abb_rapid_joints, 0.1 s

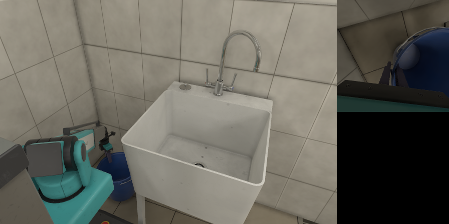R joints -31 56 352 -4 -62 58, 655 349 215, -5 -11 -99, -42 -90 12, 15. Torso joints 446. Camera -279 -530 1483, 76 33 -57, 40 -92 0
MoveAbsJ [-31.4,56.2,351.7,-4.3,-61.9,58.3], vmax, fine, tool0;
g_MoveTo 15.2;
Set_torso [445.8];

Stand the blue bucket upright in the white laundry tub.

MoveAbsJ [-31.5,56.8,346.3,-4.5,-62.5,58.6], vmax, fine, tool0;
g_MoveTo 0.0;
